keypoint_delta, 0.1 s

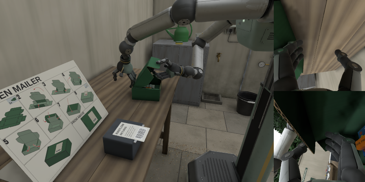R 110 300 935, -90 -23 -36, -27 96 5, 43, tips 0 -36 144, 23 24 147, 0 25 146, -23 25 147. L -86 389 970, -12 93 34, -96 -20 21, 91, tips 0 54 145, 23 -53 146, 0 -55 146, -23 -55 147. Base. Camera 460, -1 43 90, 100 1 0

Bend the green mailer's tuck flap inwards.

R511473498484533502504527497t500506500i500500500m500500500r500499500 L501501500495499501503501499t500500500i500499500m500499500r500499500 B500500500
